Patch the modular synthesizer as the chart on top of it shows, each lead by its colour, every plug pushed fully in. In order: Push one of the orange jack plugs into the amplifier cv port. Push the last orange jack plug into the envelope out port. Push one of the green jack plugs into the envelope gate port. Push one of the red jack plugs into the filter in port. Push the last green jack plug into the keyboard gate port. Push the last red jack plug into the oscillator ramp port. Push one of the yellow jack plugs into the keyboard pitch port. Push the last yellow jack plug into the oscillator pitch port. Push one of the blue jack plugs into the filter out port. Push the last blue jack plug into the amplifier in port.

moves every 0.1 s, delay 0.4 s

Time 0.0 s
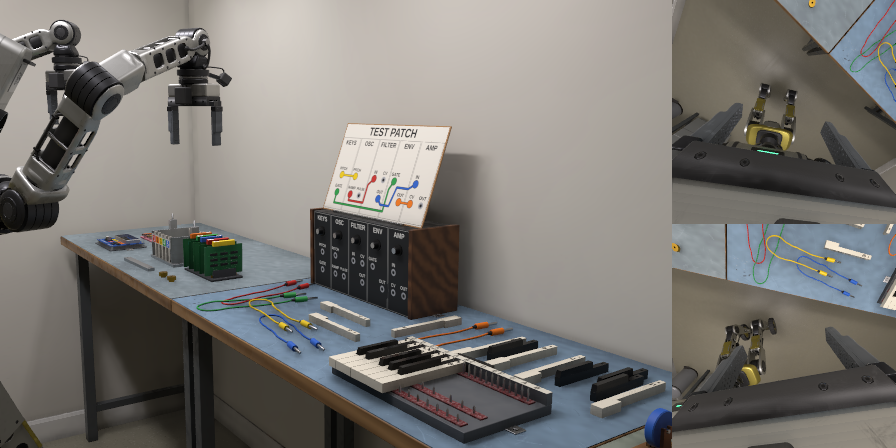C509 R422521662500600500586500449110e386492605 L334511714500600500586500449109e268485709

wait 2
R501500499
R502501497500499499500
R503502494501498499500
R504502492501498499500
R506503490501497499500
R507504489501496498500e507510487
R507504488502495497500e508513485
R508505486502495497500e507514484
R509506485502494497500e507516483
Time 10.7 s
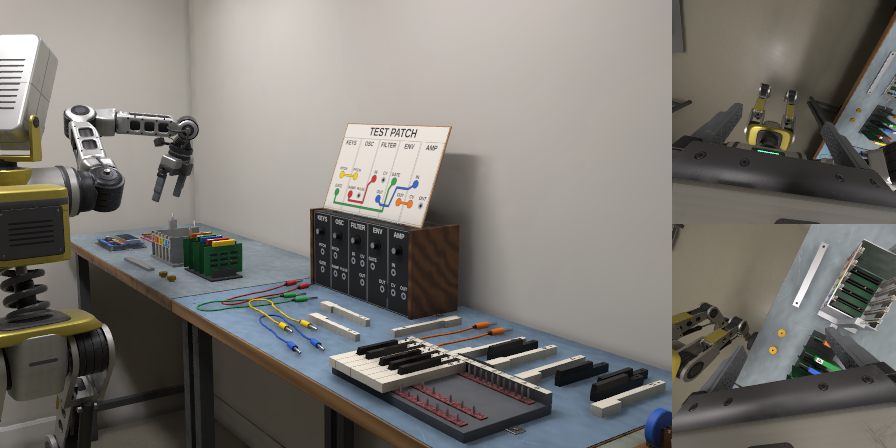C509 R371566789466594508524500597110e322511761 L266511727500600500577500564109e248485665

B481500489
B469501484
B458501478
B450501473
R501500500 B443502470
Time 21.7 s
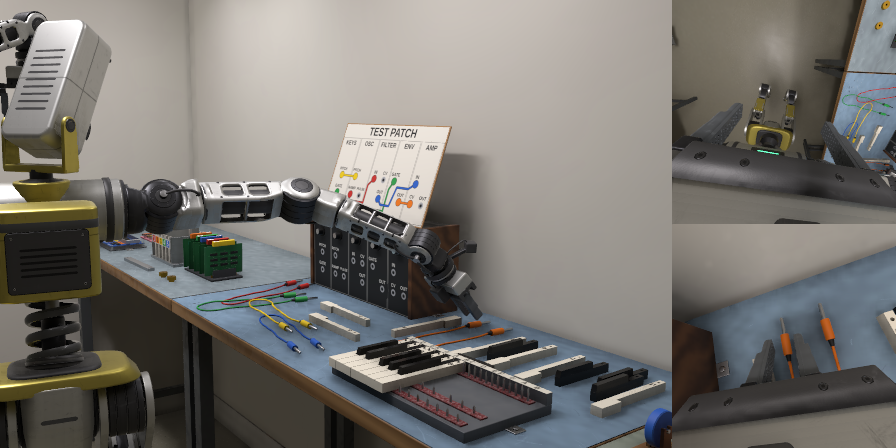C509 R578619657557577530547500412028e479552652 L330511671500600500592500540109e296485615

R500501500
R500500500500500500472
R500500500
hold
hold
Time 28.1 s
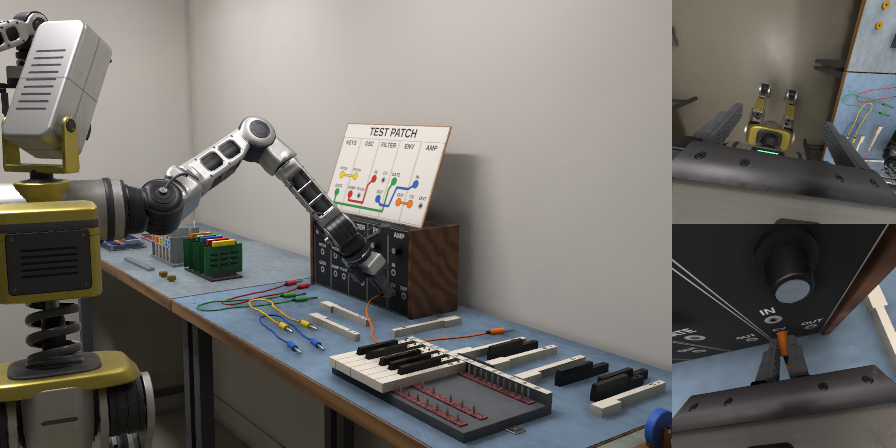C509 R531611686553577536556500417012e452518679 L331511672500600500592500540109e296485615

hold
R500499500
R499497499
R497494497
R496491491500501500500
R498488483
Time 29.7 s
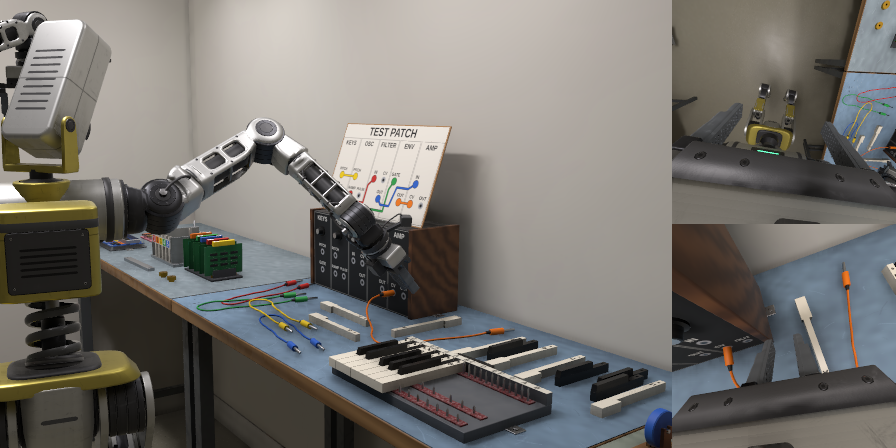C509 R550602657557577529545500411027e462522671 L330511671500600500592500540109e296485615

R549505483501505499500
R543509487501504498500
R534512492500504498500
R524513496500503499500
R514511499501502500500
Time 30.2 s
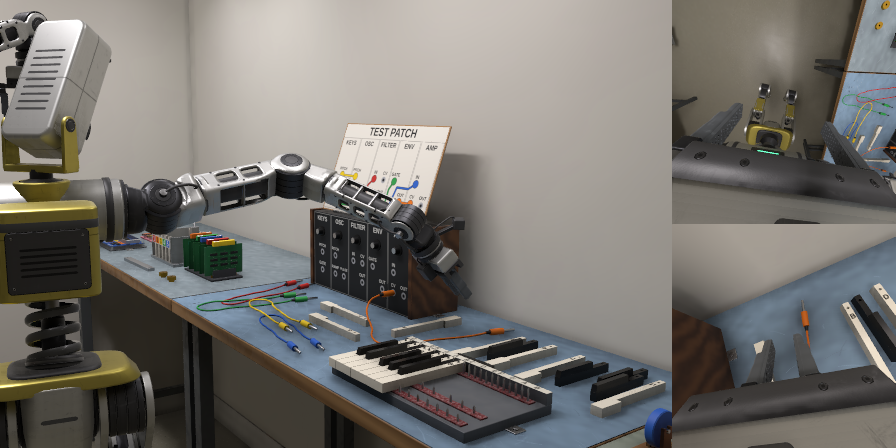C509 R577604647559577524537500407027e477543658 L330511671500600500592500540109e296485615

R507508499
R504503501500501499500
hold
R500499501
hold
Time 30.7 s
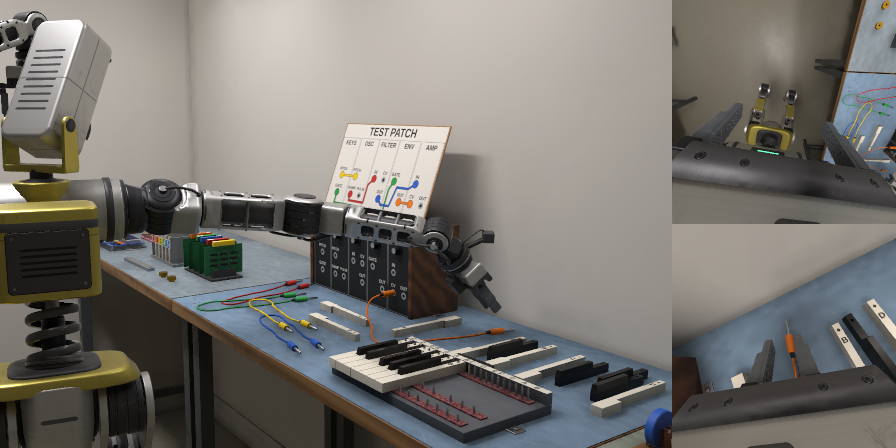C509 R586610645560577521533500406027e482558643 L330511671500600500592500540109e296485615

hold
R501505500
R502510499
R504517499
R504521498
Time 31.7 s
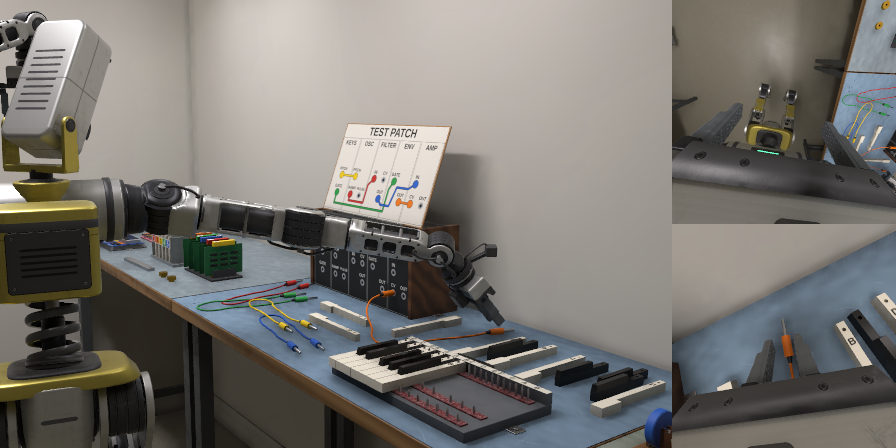C509 R587618644561577521533500405027e483564633 L331511671500600500592500540109e296485615

R501501501501500498500
R501503500501500495500
R501506500501501494500
R500509499501501496500
R500508499501500498500
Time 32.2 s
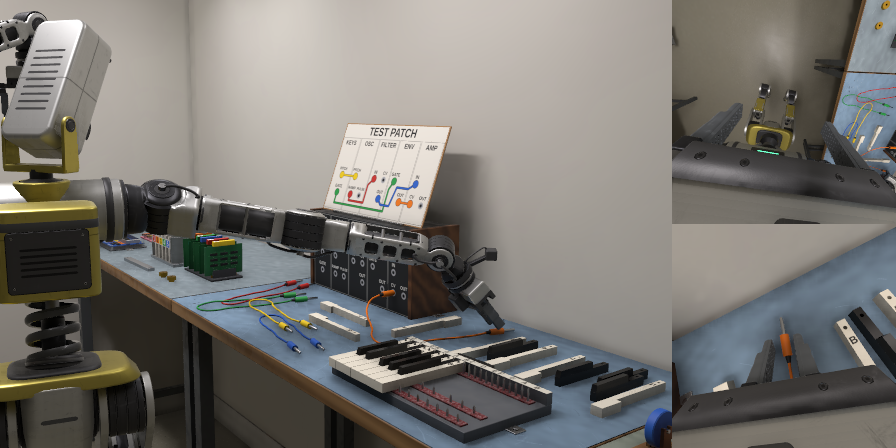C509 R588618645563575522533501406027e483564633 L330511671500600500592500540109e296485615

R500506499
R500503500
R500501500
hold
R500500500500500500473
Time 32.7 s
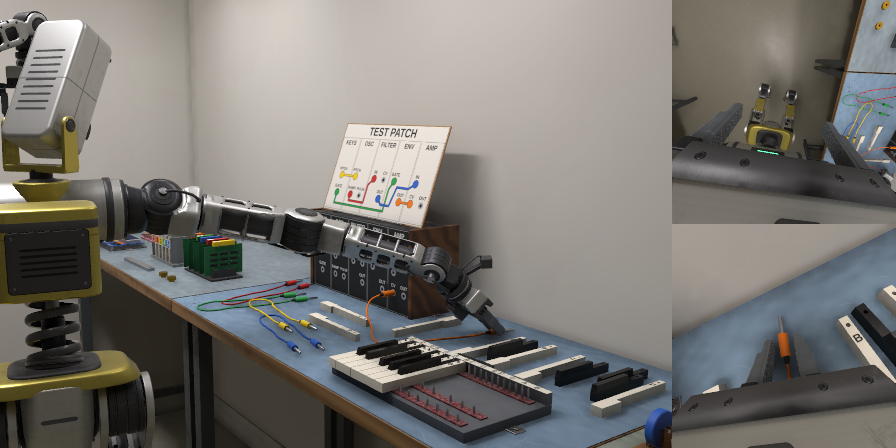C509 R588622644567571523532501405027e481565639 L330511671500600500592500540109e296485615

hold
hold
hold
hold
hold
R500497500
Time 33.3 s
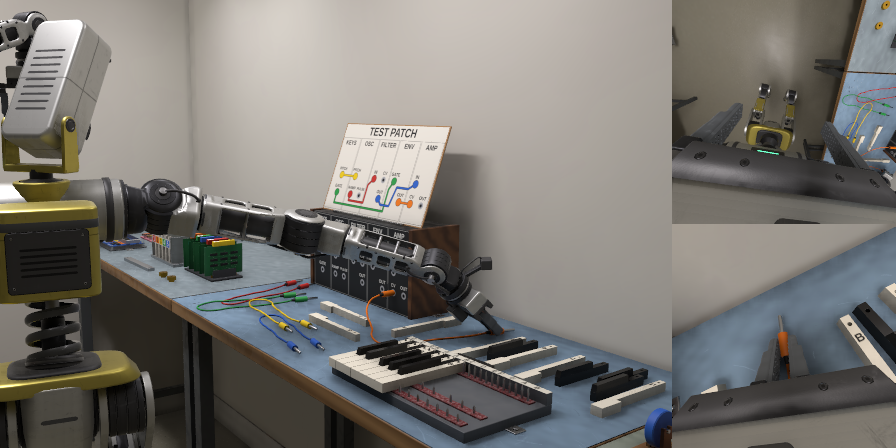C509 R588622644567571523532501405013e481566639 L330511671500600500592500540109e296485615

R499492501
R495482502
R489474503
R481466505500499500500
R473462506499498500500
R465461508499498500500
R460461509500498501500
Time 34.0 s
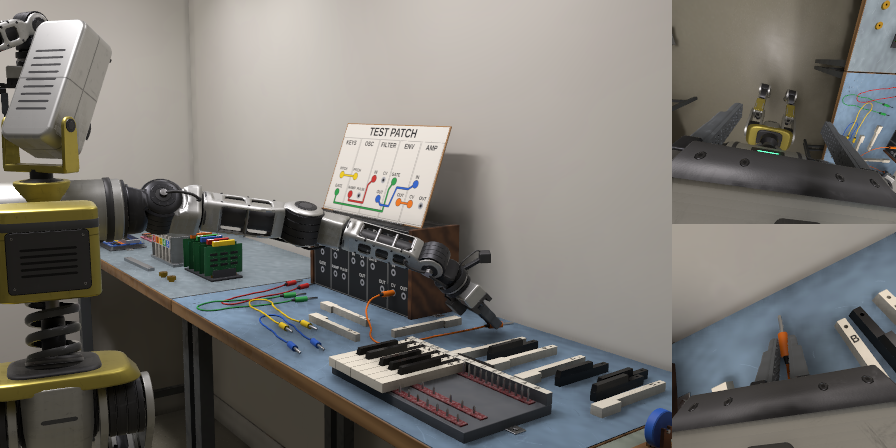C509 R586615645567571523532501405013e481558647 L331511671500600500592500540109e296485615

R458463510500497501500
R456465511499497501500
R455467512499497501500
R454470513500496501500
R453478515500496501500
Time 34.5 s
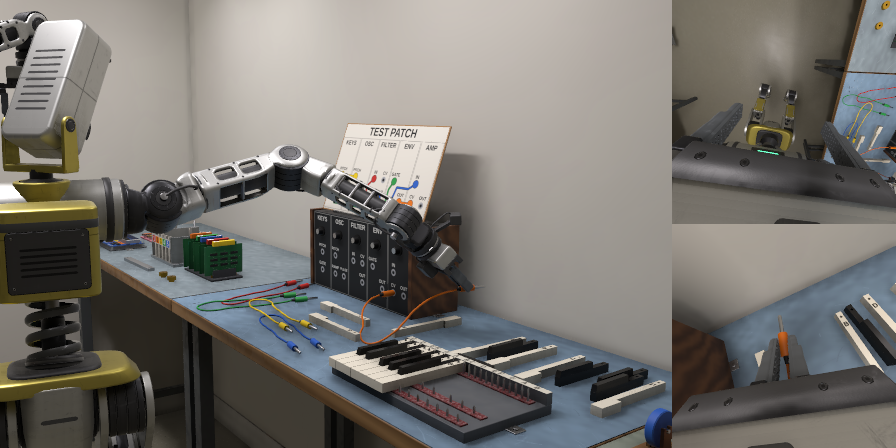C509 R567594649566570526536501407013e470528663 L330511671500600500592500540109e296485615

R453488518500497501500
R454501521500497500500
R456512524500496500500e470488513
R460522527499496500500e476495513
R464529530500496500500
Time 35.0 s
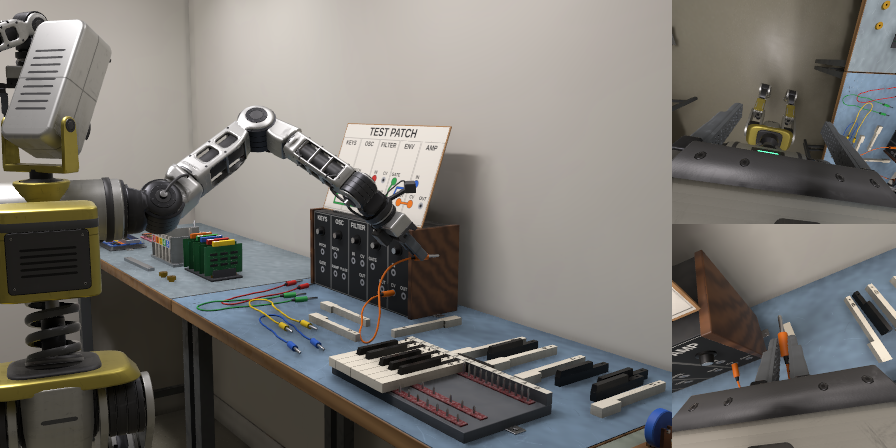C509 R542581656564571530541501409013e451510673 L330511671500600500592500540109e296485615

R468533533500496500500
R473534535500495500500
R480534535500495500500
R487533533500496500500
R494528528500496501500e502515508
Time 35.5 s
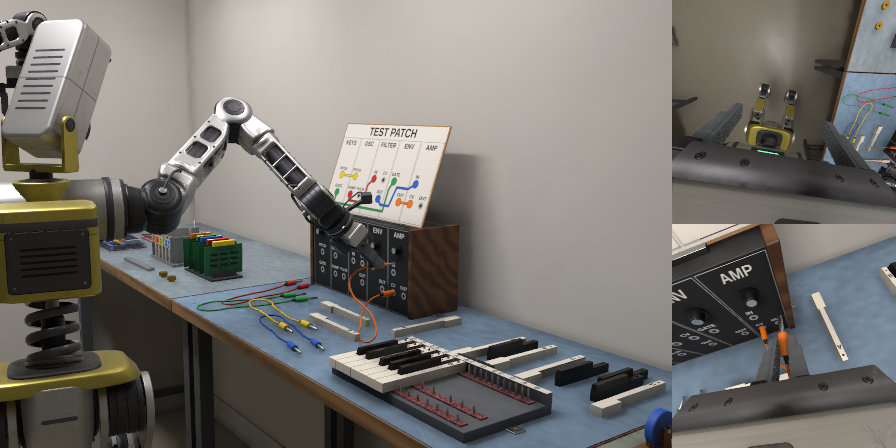C509 R519595673562571534549500413013e438509681 L330511671500600500592500540109e296484615

R499522521500497501500e506511503
R503514512500498501500
R504507506
R502502503500499500500
hold
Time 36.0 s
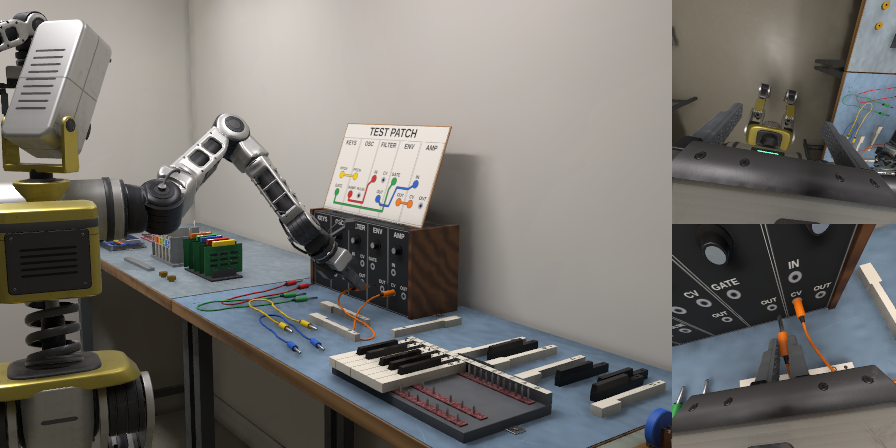C509 R514610688559571538554500416013e437518687 L330511671500600500592500540109e296485615

hold
hold
R502500501
R504500502
R507500504500499500500
R509499506
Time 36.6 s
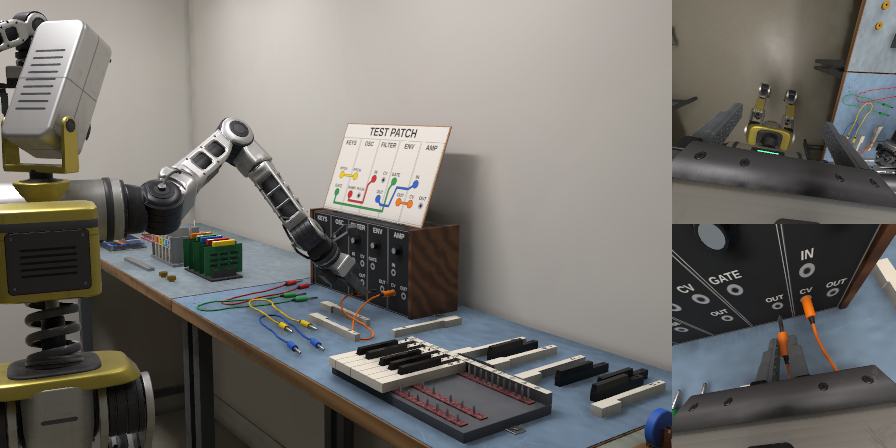C509 R515611689558571539555500417013e438519688 L330511671500600500592500540109e296485615

R510499506
R510500507
R512500508501500500500
R513499510
R514499512501500499500
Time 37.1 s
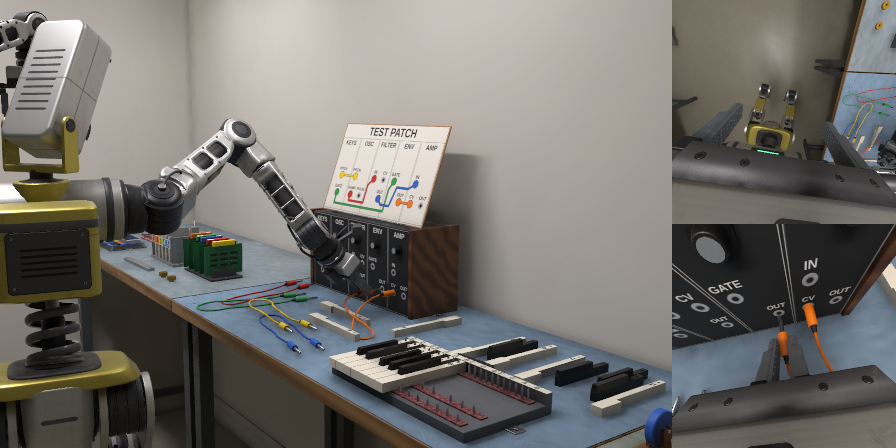C509 R519611691558571540556500417013e440520687 L330511671500600500592500540109e296485615

R514499513502499498500
R514498514503499498500e507503497
R512498512e506503498
R509498511e503502499
Re502503500
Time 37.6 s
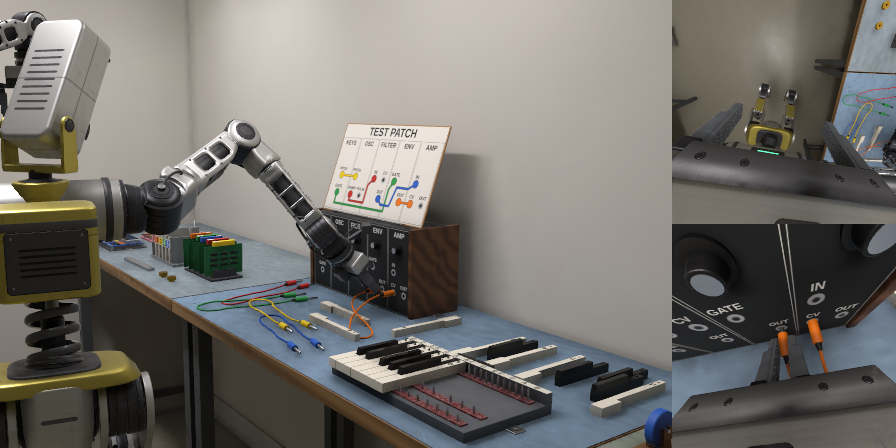C509 R524611695558571540556501417013e443521686 L330511671500600500592500540109e296485615

hold
R509498511503499497500
hold
hold
R507498508502499498500
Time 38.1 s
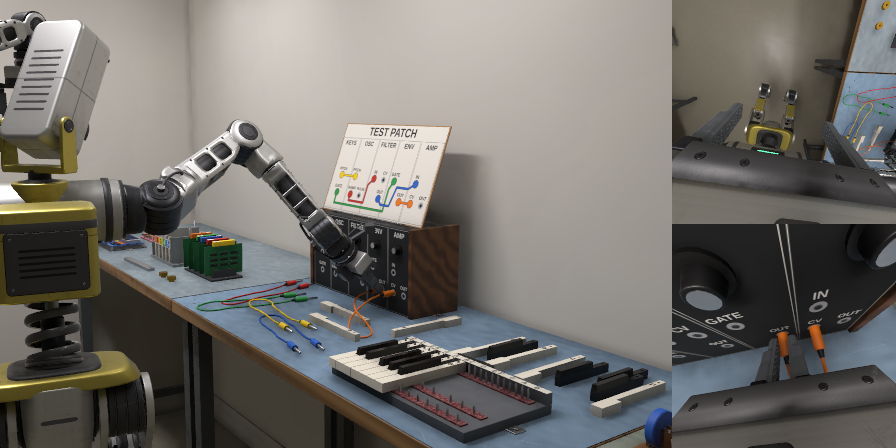C509 R525611695557572540556501417013e444521685 L330511671500600500592500540109e296485615

R505499505501500499500
R502499502
R500500500500500500500
R500500499
hold
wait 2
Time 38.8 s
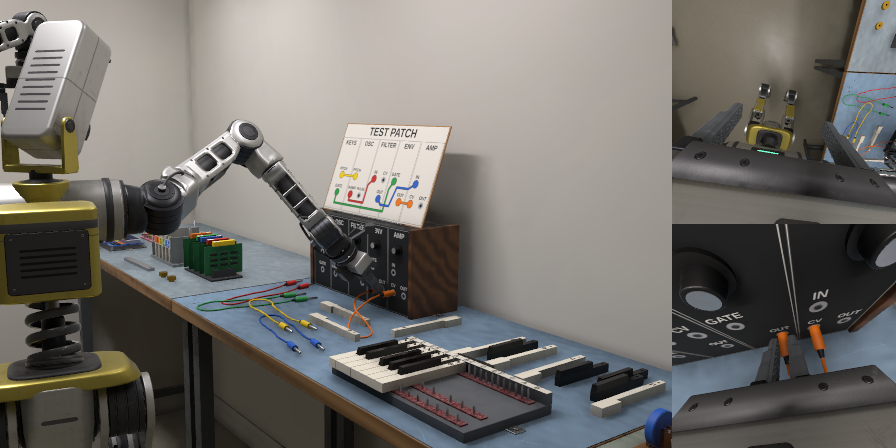C509 R525611695557572540556501417013e444520685 L331511672500600500592500540109e296485615

hold
R500500498
hold
hold
R500500498500500500515
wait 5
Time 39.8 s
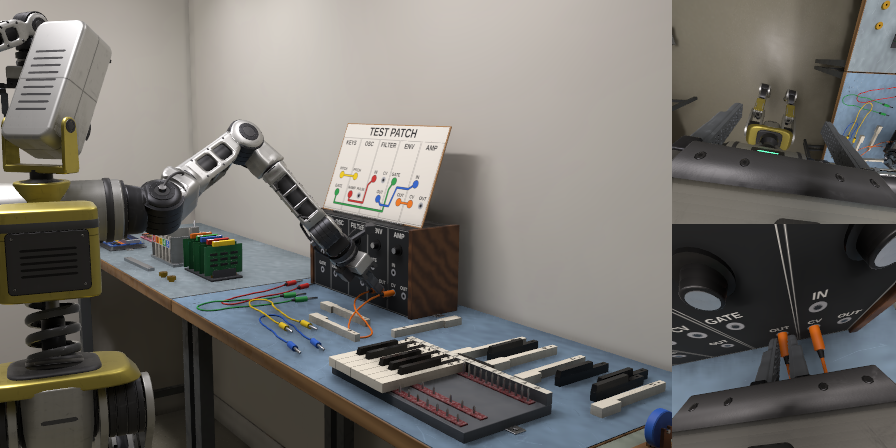C509 R525611695557571540556502417013e444521685 L330511672500600500592500540109e296485615

R498498500
R496495499
R490491498
R482488497499501500500e484485501
R472486500499502501500
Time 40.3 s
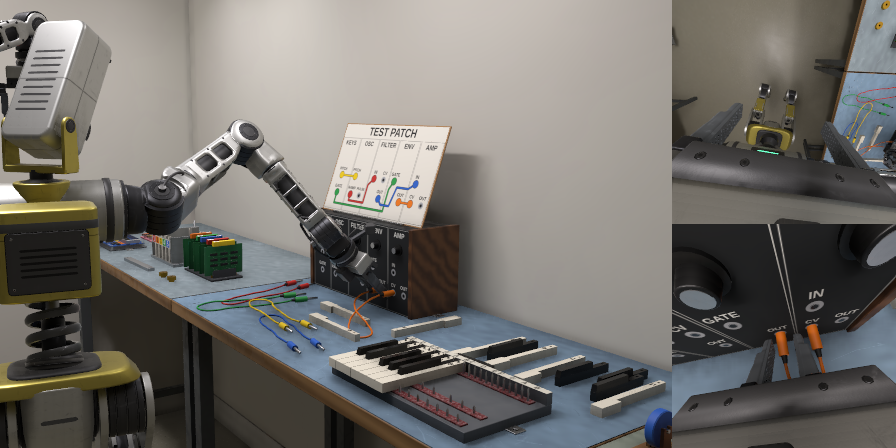C509 R524611695557572540556501417028e444520685 L331511671500600500592500540109e296485615

R462486504499502501500
R455489511499503501500
R451492517498503501500
R449495522498503502500
R449498525499504502500e451490499
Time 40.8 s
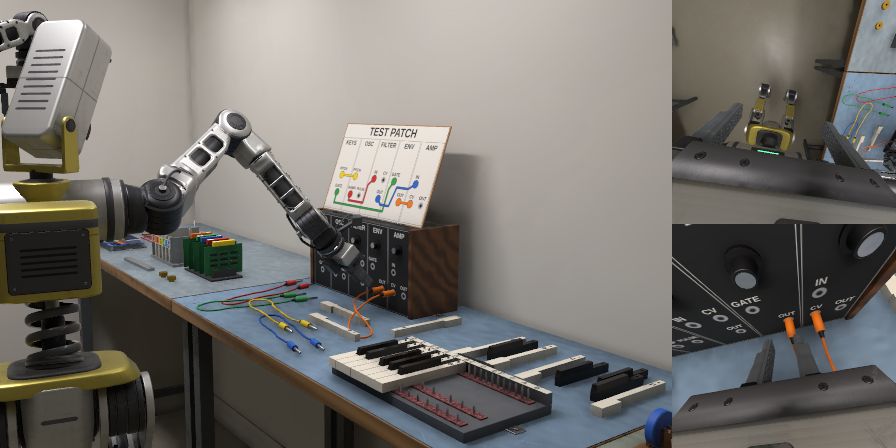C509 R513605694558572538554501416028e432513686 L331511671500600500592500540109e296485615

R453502526499505502500
R458507526499505502500
R467511523499504502500
R477514518500504502500
R488514512500503502500
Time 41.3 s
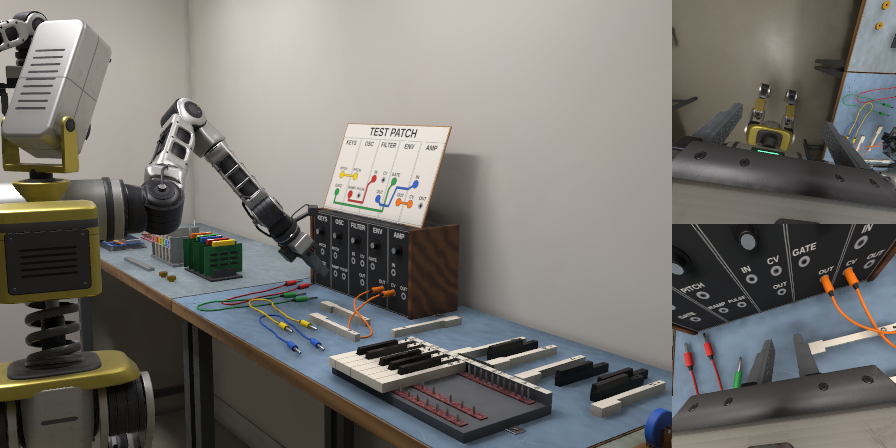C509 R486602706558575532548500412028e405508687 L330511671500600500592500540109e296484615

R496512506500502501500
R501507502
hold
hold
R500500500
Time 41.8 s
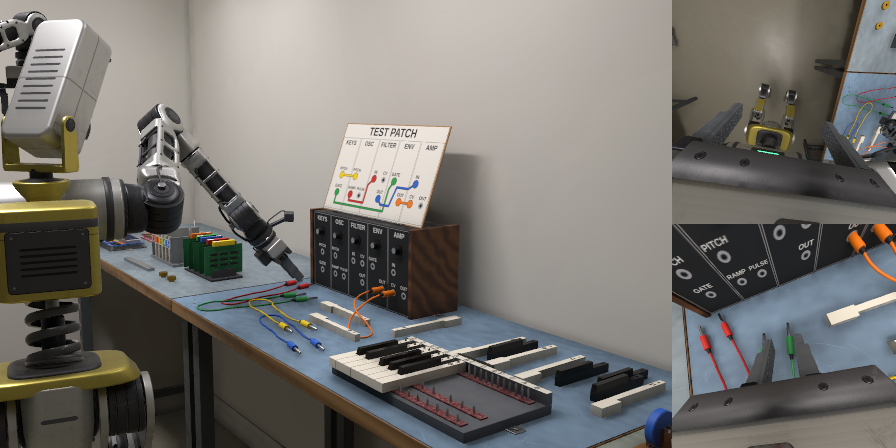C509 R475609714558576527542500409028e396513689 L330511671500600500592500540109e296484615

hold
hold
hold
R500500501
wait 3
R501504500499501500500
R503510499499502500500
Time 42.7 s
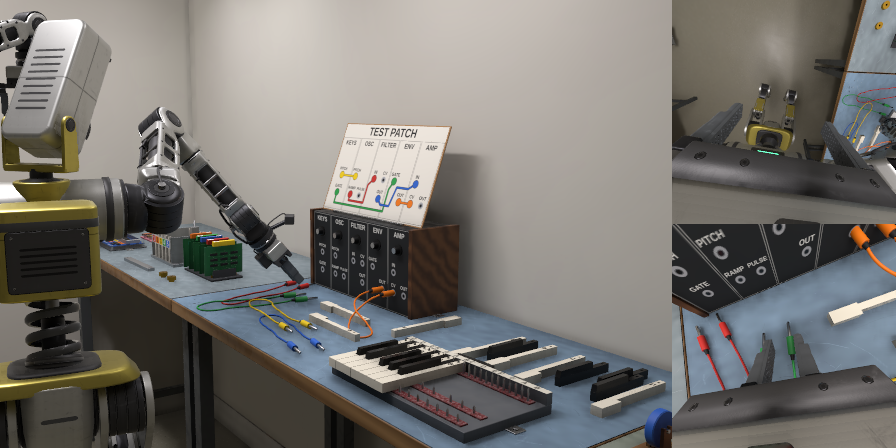C509 R475610714558577527542501409028e396513689 L330511671500600500592500540109e296484615

R504518498500503500500
R504523498500504500500
R503522499500503500500
R502517499500502500500
R501511499
R500506499
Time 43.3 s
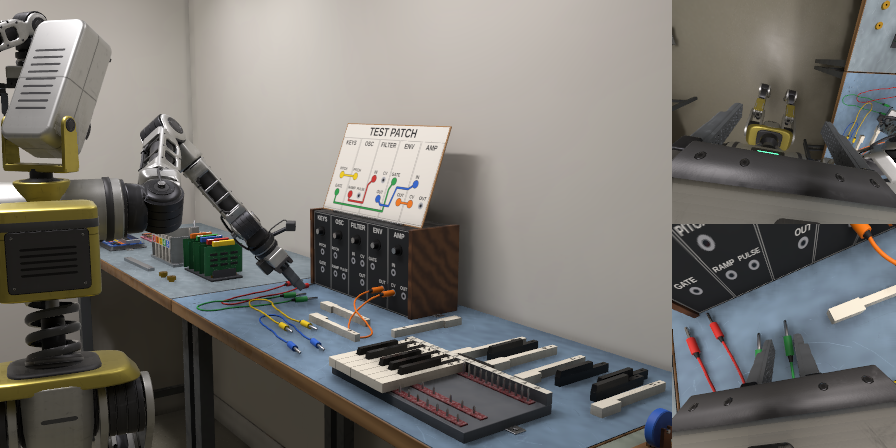C509 R477618713560577524537500407028e397520693 L330511671500600500592500540109e296484615

R500503500
hold
hold
R500500500500500500472
hold
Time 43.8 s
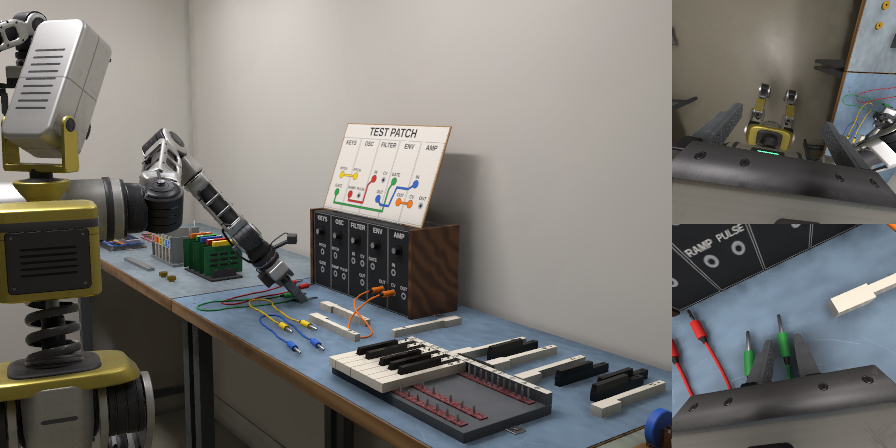C509 R477622713560577523536500407028e397526695 L330511671500600500592500540109e296484615

hold
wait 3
R500497500
R501493500
R503487498
R506480495500499500500
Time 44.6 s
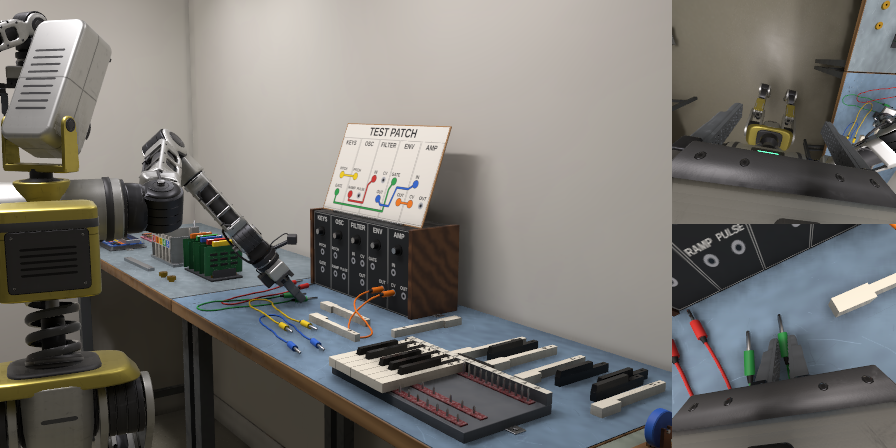C509 R477622713560577523536500407012e397526695 L330511671500600500592500540109e296484615

R511473492500498500500
R517468489500497500500
R524466484500496500500e528463480
R529466480500495500500e534464476
R534472478500494500500e539471477
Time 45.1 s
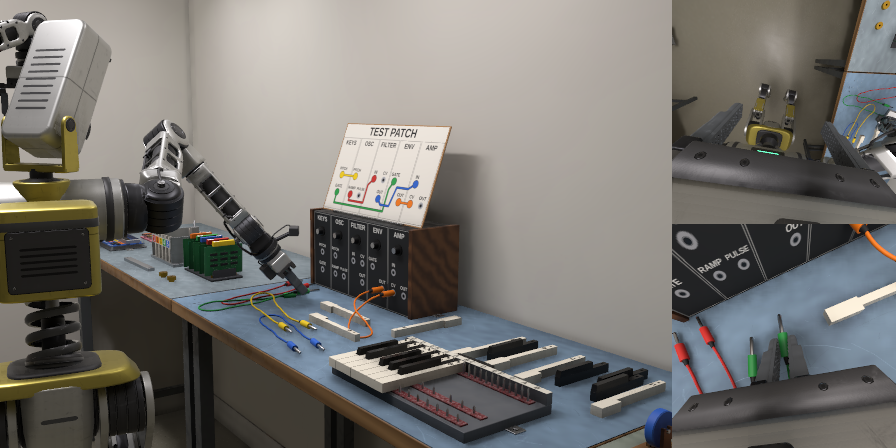C509 R480614711560577524538500407012e399517692 L330511671500600500592500540109e296484615

R537480478500493500500e542479478
R536490482500493499500e541489482
R533497486500493499500e537496485
R527501491500494500500
R520504495500496500500
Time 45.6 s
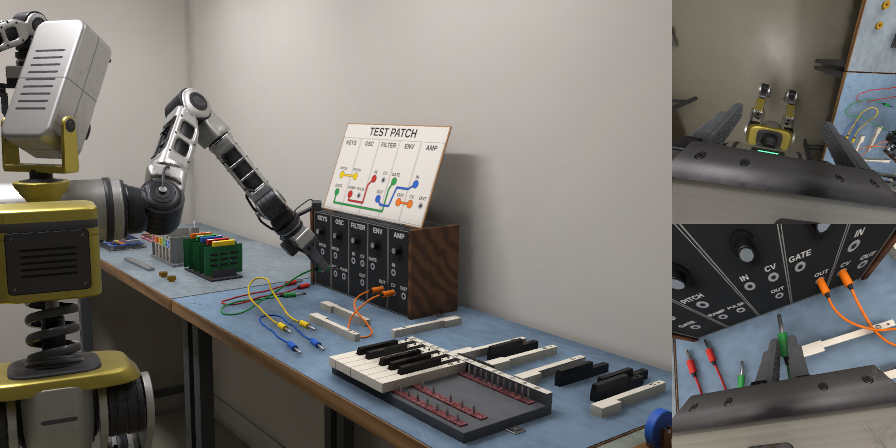C509 R498597700556577531548500412012e419500681 L330511671500600500592500540109e296485615

R513504499500498499500
R507503501500499499500
R503501501500499500500
R501500501
hold
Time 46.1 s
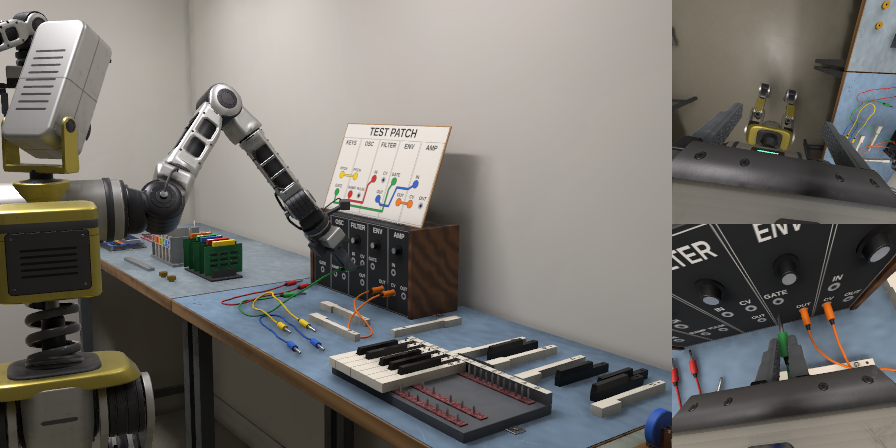C509 R509599697554577535555500417012e434501676 L331511671500600500592500540109e296485615

hold
R501500501
R503500502
R505501504
R507501505
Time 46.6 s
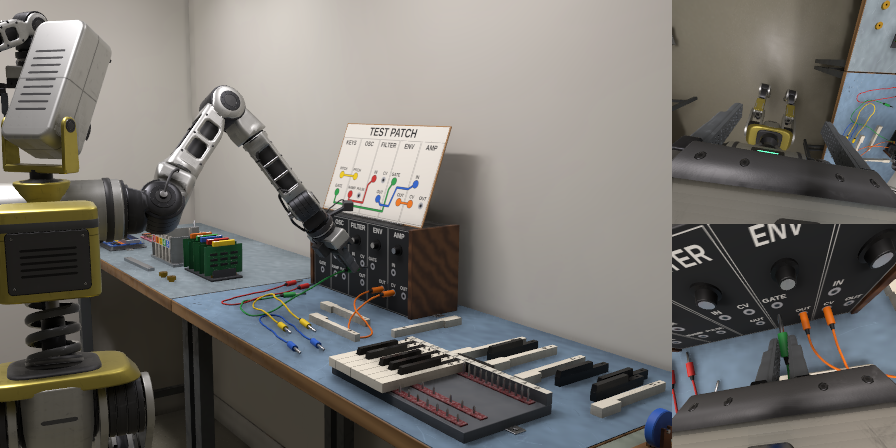C509 R510599697553577536556500417012e435501676 L330511671500600500592500540109e296485615

R510500506
R511499507
R512499509501499499500
R513499510
R513499511502500499500
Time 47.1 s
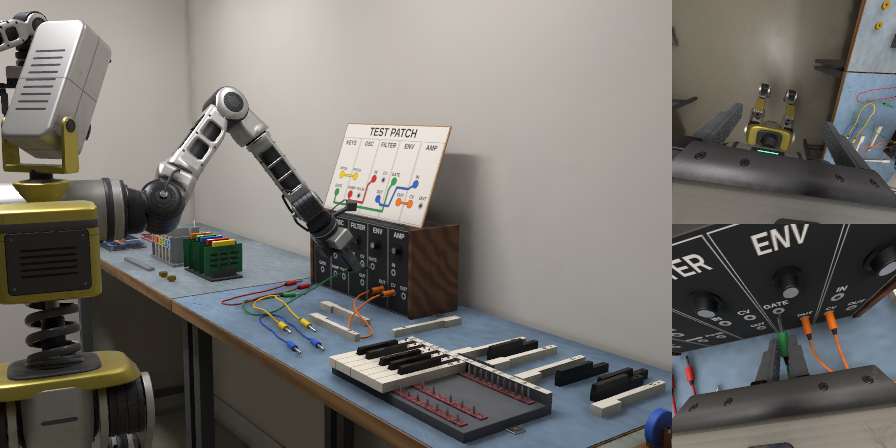C509 R514599700553577536556500417012e438502675 L330511671500600500592500540109e296485615

R513498512502500499500
R513498513
R511498511503499498500
hold
hold
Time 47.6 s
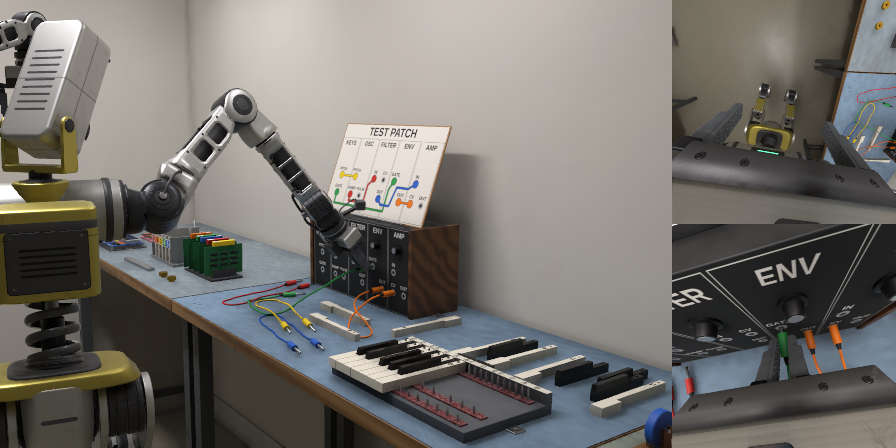C509 R518599703553576536556500417012e443503672 L330511671500600500592500540109e296485615

hold
hold
R505499507501499499500
R503499505
R501500502501500499500
R499500500500500500500
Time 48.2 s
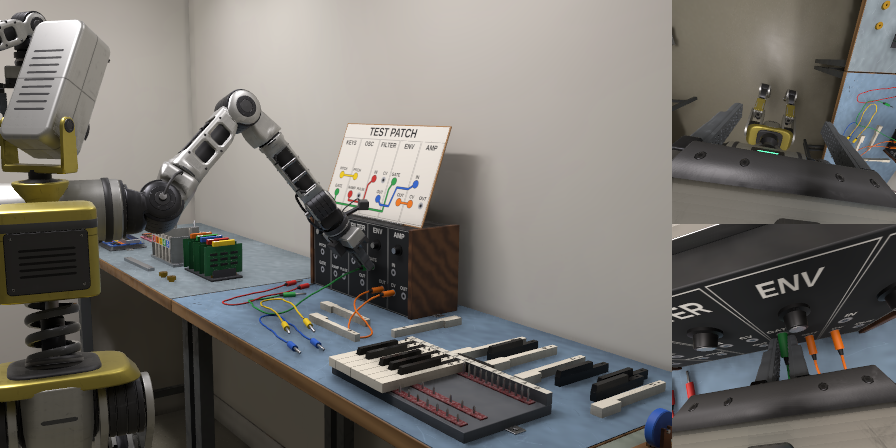C509 R519599704553576536556501417012e445503672 L330511671500600500592500540109e296485615

hold
hold
hold
hold
R499501500500500500515
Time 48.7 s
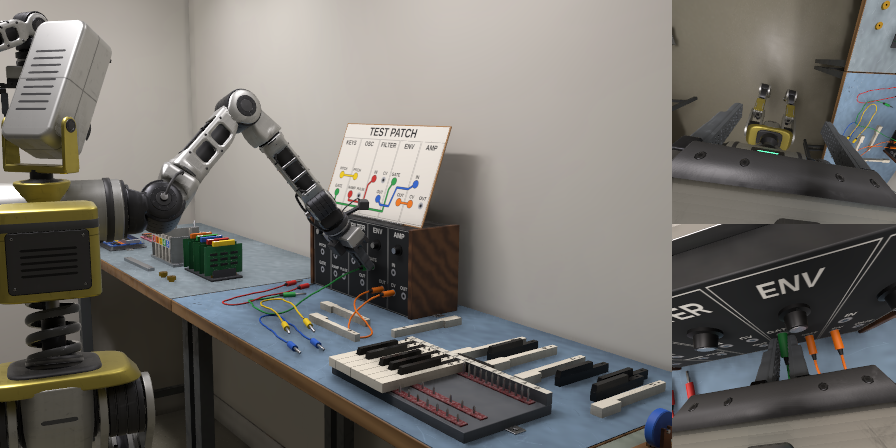C509 R519599704553577536556501417012e444503671 L331511671500600500592500540109e296485615

hold
hold
hold
R499498499
R497495498
R492492497e494491495
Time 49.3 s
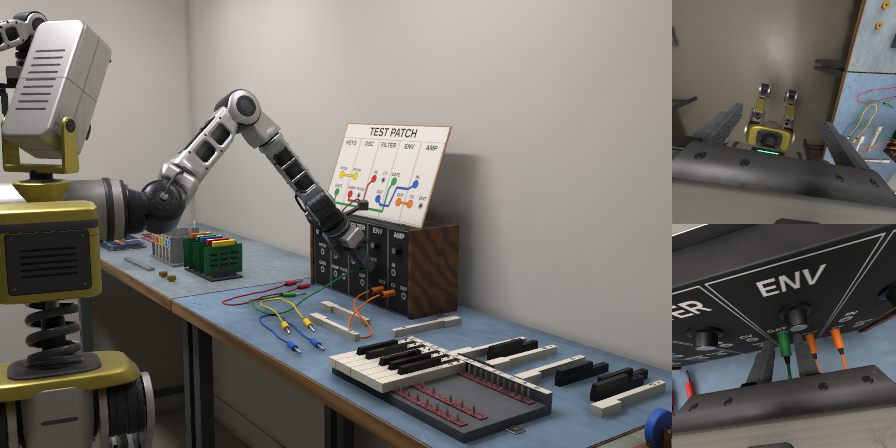C509 R519599704553577536556501417027e444503672 L330511671500600500592500540109e296485615

R484489498500499500500
R474489503499498500500
R465490509499497501500
R459494517499496501500
R457500526499495501500
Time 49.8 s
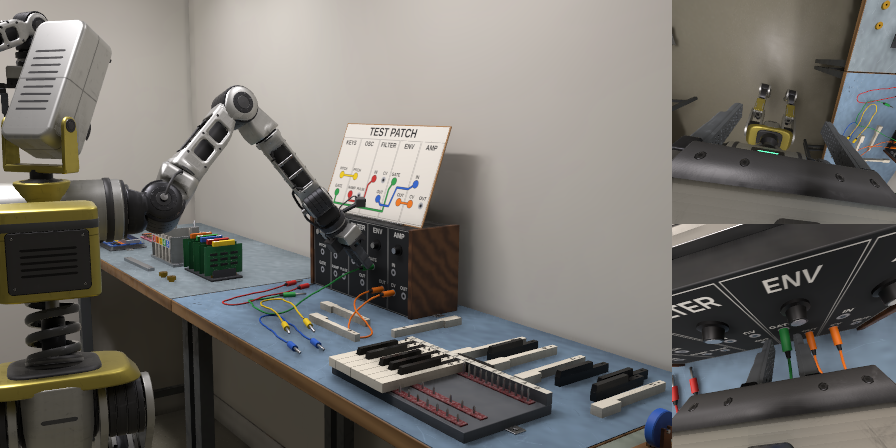C509 R514595703553577537557500418027e441499670 L331511671500600500592500540109e296485615

R458506535499495501500
R461509540499494501500
R466511544500494501500
R470513547500493501500
R475516546500493500500
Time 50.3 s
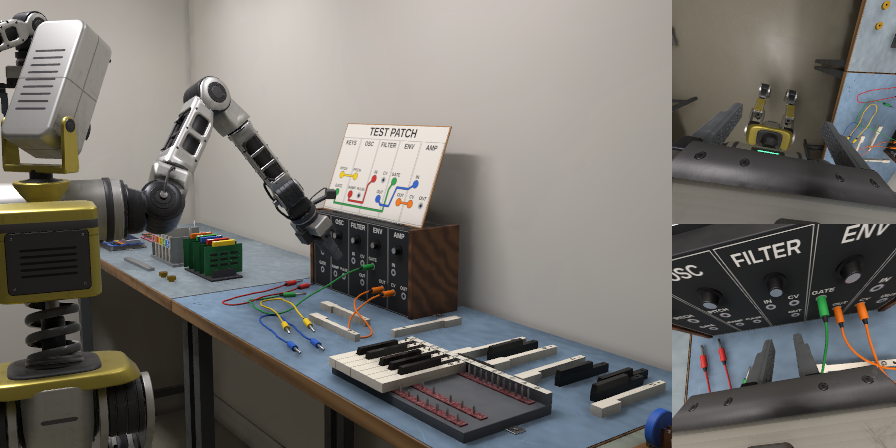C509 R494594714549578539562500422027e423496675 L330511671500600500592500540109e296485615

R481519544501494499500
R487520537502494499500
R493519528501495500500
R498516518501496500500
R501511510501497499500e501513508
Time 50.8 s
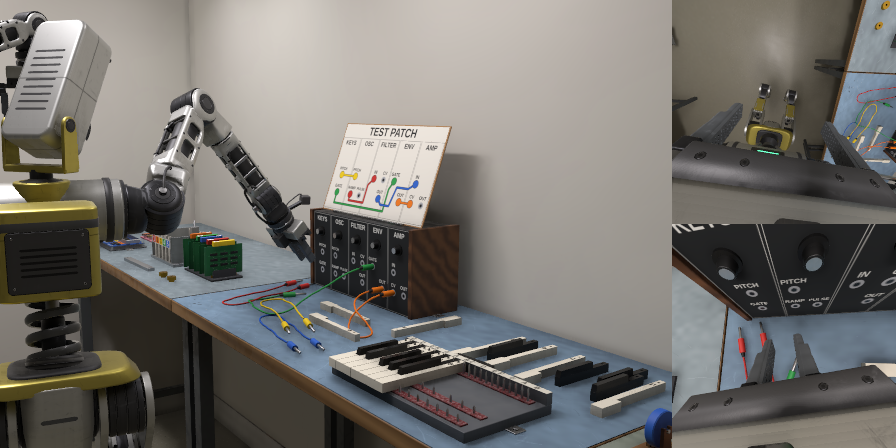C509 R478603740544578545572500431027e416505685 L330511671500600500592500540109e296485615

R500506504
R500502501
hold
hold
R501504501
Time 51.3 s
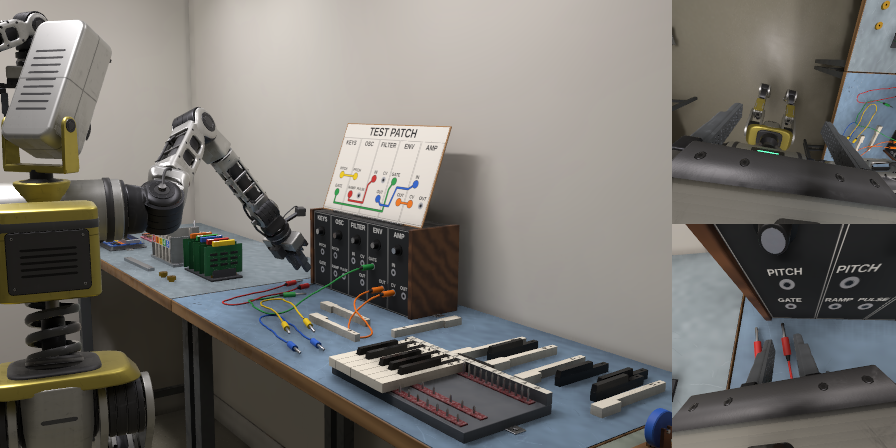C509 R476610747542577548576500434027e416513690 L330511671500600500592500540109e296485615

R501510501
R501518502500501500500
R501522502
R501521502501501500500
R500517501501501501500
R500511501
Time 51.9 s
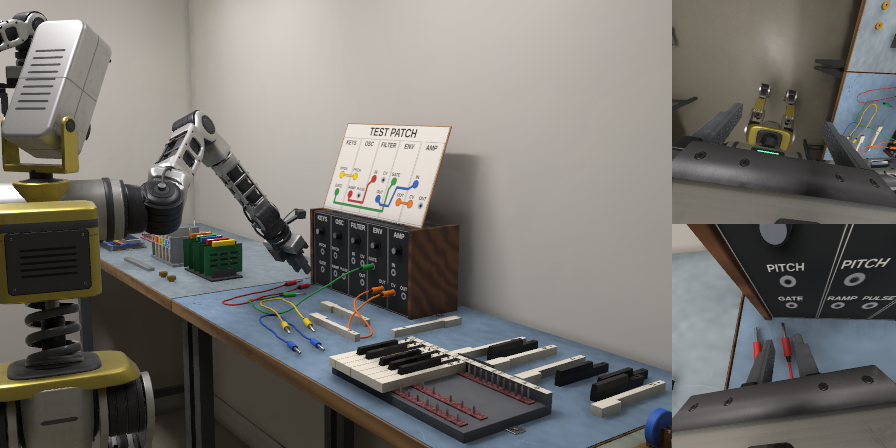C509 R477613747542577548575500434027e415518693 L330511671500600500592500540109e296485615

R500506501
R500503500
hold
hold
R500500500500500500473
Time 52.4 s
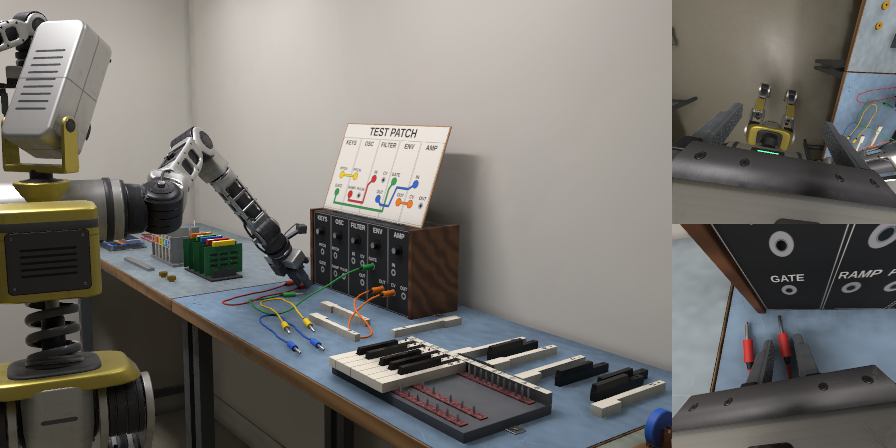C509 R477622748543577548574501433027e413526696 L330511671500600500592500540109e296485615

hold
hold
hold
hold
hold
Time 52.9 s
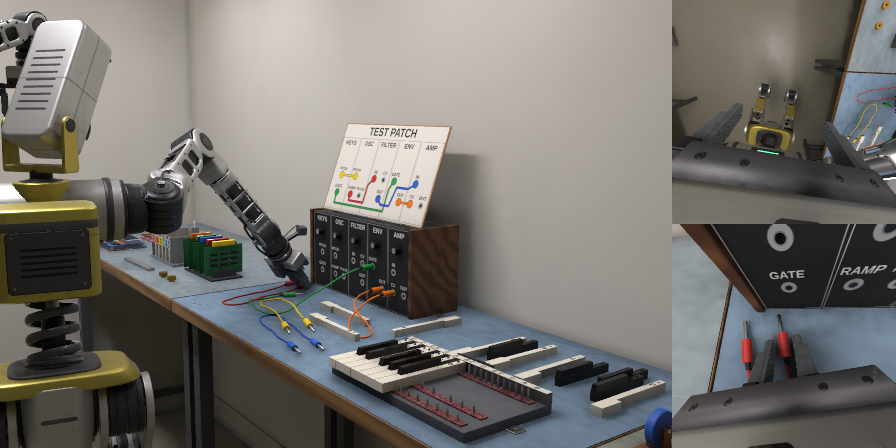C509 R477622748542577548574501433012e413526696 L330511671500600500592500540109e296485615

R500496499
R500492498
R500485495
R500478490499501500500
R500469483499502500500
R502463476500504500500
R506462468500505500500
R511464463499505500500
